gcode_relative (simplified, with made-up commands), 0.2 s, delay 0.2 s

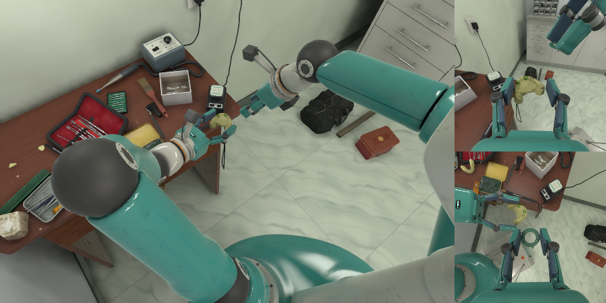R 462 181 229, 21 42 -88, 89 -45 0, 36. L 447 251 161, 80 -55 -24, -57 -82 0, 61. Camera 11 202 802, 48 3 -88, 13 -99 4

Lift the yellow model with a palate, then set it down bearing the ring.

T1 G91 G1 X0.4 Y-0.1 Z-4.3 A0.0 B0.0 C0.0 S22.7
T2 G91 G1 X-2.2 Y-18.4 Z5.8 A-0.2 B-0.3 C-3.0 S51.0
